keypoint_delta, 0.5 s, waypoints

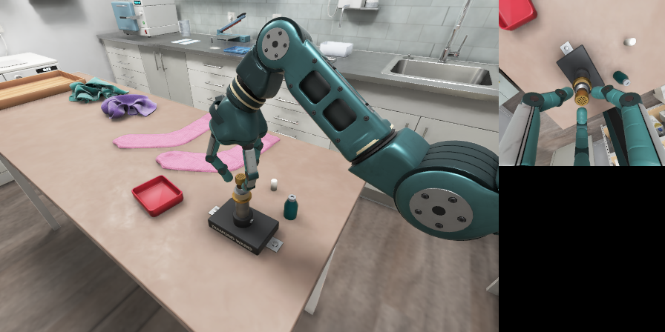R -21 302 374, 0 100 0, 99 0 -12, 34, tips 0 -25 153, 23 13 152, -22 13 153. Base. Camera 460, -1 60 80, 100 2 0

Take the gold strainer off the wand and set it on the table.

R500500500516500498483500502t500510500i494497500m509495500 B500500500
